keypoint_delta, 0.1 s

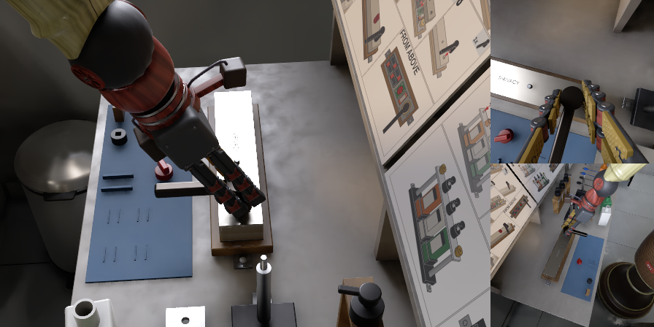R -23 623 559, 40 90 15, 36 0 -93, 31. Camera 707, -1 72 69, 100 2 0

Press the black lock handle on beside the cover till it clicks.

R500512501501502492495502508
